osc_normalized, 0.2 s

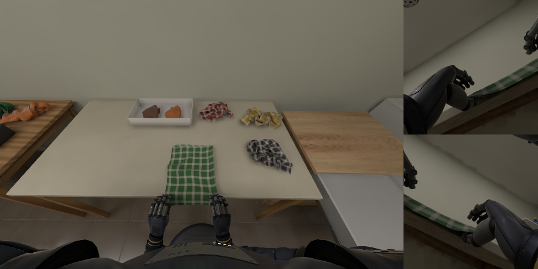R 294 -47 808, 98 21 -8, 8 2 100, 39, tips 15 18 124, 21 70 124, 4 74 124, -13 71 122, -27 73 109. L 293 148 808, 97 -21 -9, -9 2 -100, 30, tips 15 -24 124, 21 -69 125, 4 -70 125, -12 -69 122, -28 -72 109. Base. Head 0 50. Camera 128 0 1471, 64 0 -77, 0 -100 0

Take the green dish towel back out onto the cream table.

[-0.001, -0.005, -0.007, 0.000, 0.000, 0.000, 0.56, 0.005, 0.018, -0.002, 0.000, -0.014, 0.001, 0.000, -0.013, 0.001, 0.000, -0.012, 0.000, 0.000, -0.011, 0.000, -0.008, 0.006, -0.005, 0.000, 0.000, 0.000, 0.56, 0.001, -0.014, 0.002, 0.000, 0.015, 0.000, 0.000, 0.015, 0.000, 0.000, 0.015, 0.000, 0.000, 0.006, 0.000, 0.000, 0.000, 0.000, 0.000, 0.000]
